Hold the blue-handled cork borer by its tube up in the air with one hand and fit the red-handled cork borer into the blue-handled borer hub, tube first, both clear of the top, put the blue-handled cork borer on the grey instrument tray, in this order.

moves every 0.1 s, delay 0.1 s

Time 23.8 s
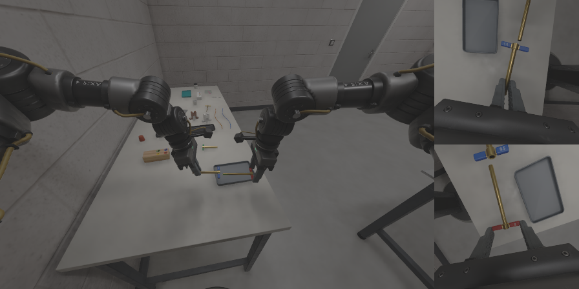C538 R531603337488599500499500600053e595521316 L482602337527596500502500400009e406520316

R498499501
hold
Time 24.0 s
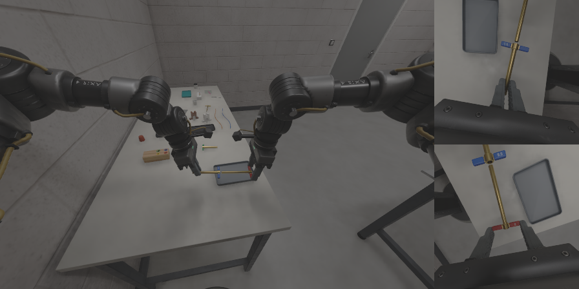C538 R530603337488599500499499600053e595521316 L482602337527596500502500400009e406520316

R500500500
hold
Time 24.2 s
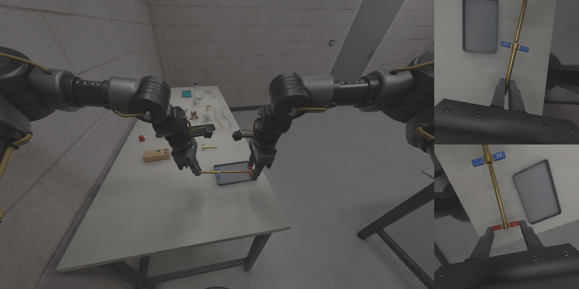C538 R530603338488599500499499600053e595521316 L482602337527596500502500400009e406520316

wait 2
R499500499
R496500499
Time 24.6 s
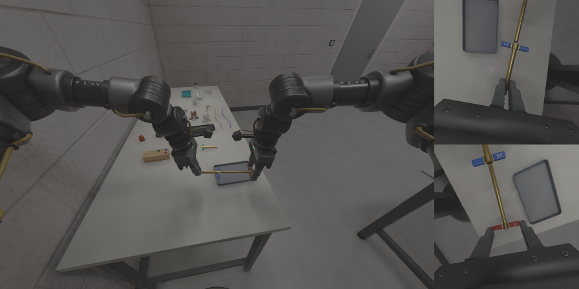C538 R530603337488599500499499600053e595521316 L482602337527596500502500400009e406520316

R494500500
R495500500
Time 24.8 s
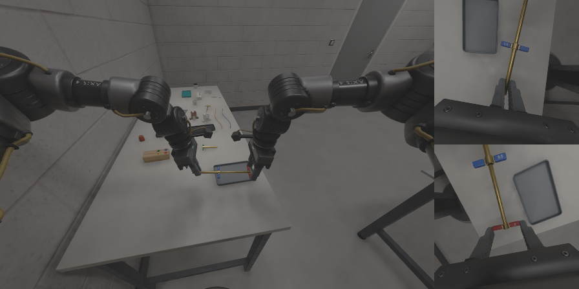C538 R529603337488599500499499600053e594521317 L482602337527596500502500400009e406520316

hold
hold
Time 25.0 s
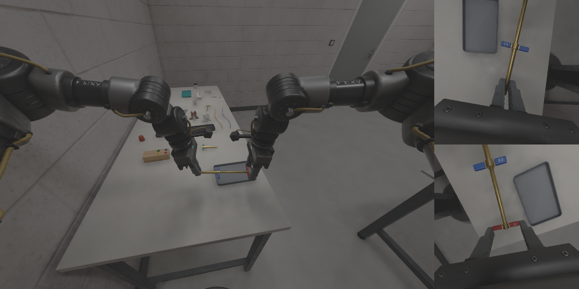C538 R529603337488599500499499600053e593521317 L482602337527596500502500400009e406520316

hold
R497499500
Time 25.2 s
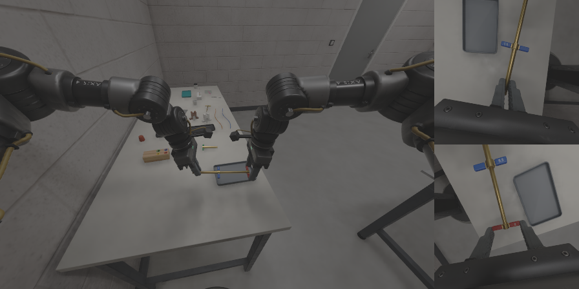C538 R528603337488599500499499600053e593521317 L482602337527596500502500400009e406520316

R493499500e493495500
R487500500
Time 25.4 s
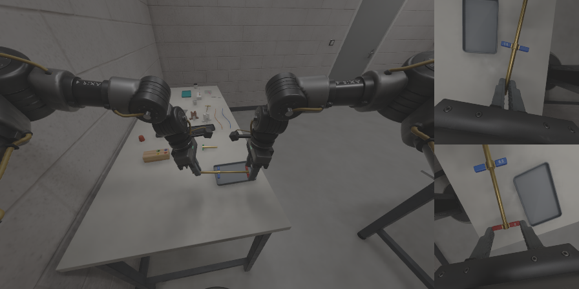C538 R528603337488599500499499600053e593521317 L482602337527596500502500400009e406520316

R482500499
R477499499
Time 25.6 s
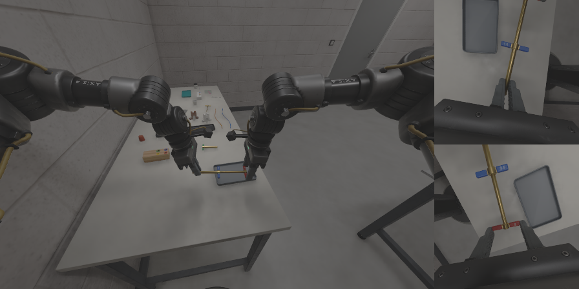C538 R525603337488599500499499600053e591520317 L482602337527596500502500400009e406520316

R475499500
R474500500
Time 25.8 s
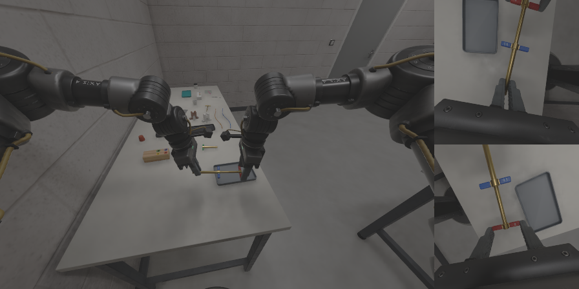C538 R519603337488599500499499600053e584520319 L482602337527596500502500400009e406520316

R473500500
R474500499
